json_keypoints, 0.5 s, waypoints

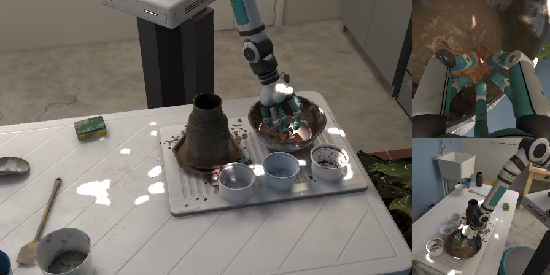R 150 642 82, 7 53 -85, 68 59 43, 36, tips 0 -27 146, 26 -8 146, 15 20 147, -15 21 147, -26 -8 146. Camera 1215 1132 1051, -60 -45 -66, -59 81 -2
{"arm": {"points": [141.3, 579.1, 183.7, 130.8, 625.5, 70.0, 169.4, 659.0, 94.1], "thumb": [0.0, -27.0, 146.4], "index": [25.6, -8.3, 146.5], "middle": [15.0, 20.4, 147.1], "ring": [-15.4, 21.4, 146.6], "little": [-25.6, -8.5, 146.1]}}

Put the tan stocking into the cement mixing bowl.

{"arm": {"points": [141.0, 577.7, 207.5, 130.9, 625.4, 94.3, 169.2, 658.4, 118.7], "thumb": [0.0, -26.7, 146.4], "index": [25.2, -8.1, 146.3], "middle": [15.3, 20.9, 146.7], "ring": [-15.4, 21.9, 146.3], "little": [-24.7, -8.6, 145.7]}}
